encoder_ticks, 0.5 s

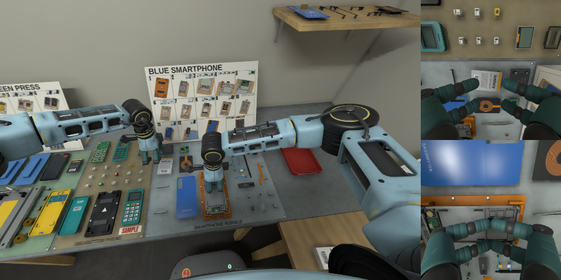R joints 82 26 -108 105 78 -72 83, 394 -54 28, -1 -1 -100, 100 -1 -1, 0, tips 19 -7 108, 19 8 109, -19 6 108, -19 -7 108. L joints 94 34 -112 88 -86 70 52, 512 158 74, 0 0 -100, 100 -2 0, 31, tips 19 23 109, 19 -24 109, -19 -24 109, -19 24 109. Torso joints 687. Base. Head -8 50. Camera 131 -9 600, 63 -8 -77, -13 -99 0
2985,2347,825,3243,2930,1224,2988,0,19,-7,108,19,8,109,-19,6,108,-19,-7,108,3114,2434,773,3046,1070,2846,2634,31,19,23,109,19,-24,109,-19,-24,109,-19,24,109,687,0,0,2048,1962,2617

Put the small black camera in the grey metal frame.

2975,2337,822,3229,2919,1235,2988,0,19,-6,107,19,5,106,-19,4,107,-19,-4,107,3114,2434,774,3045,1070,2846,2634,31,19,23,109,19,-24,109,-19,-24,109,-19,24,109,687,0,0,2048,1962,2616
